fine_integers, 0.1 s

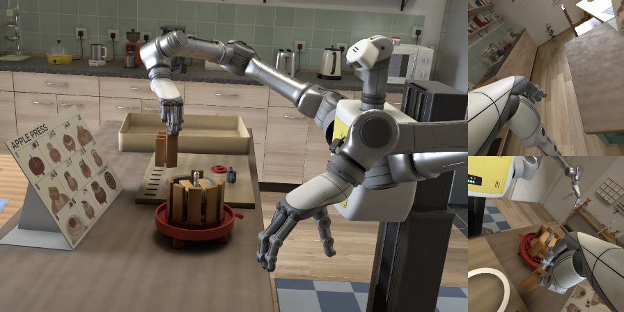R 599 -98 233, -1 1 -100, -39 92 1, 6, tips 17 40 134, 25 62 136, 7 62 135, -12 47 60. L 343 575 212, 0 0 -100, -94 -34 0, 104, tips 9 10 133, 25 -112 135, 6 -113 135, -11 -113 131. Camera 507 1340 625, -6 -95 -31, -100 4 6
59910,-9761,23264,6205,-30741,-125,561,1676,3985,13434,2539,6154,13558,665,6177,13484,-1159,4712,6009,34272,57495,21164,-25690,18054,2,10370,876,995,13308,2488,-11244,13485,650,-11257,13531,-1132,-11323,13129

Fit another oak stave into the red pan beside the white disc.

58490,-4228,24408,7546,-30447,-294,0,1776,6085,12634,2313,4964,13088,582,5303,13008,-1112,4641,6045,34258,57485,21177,-25690,18058,-9,10370,876,995,13308,2488,-11244,13485,650,-11257,13531,-1132,-11323,13129
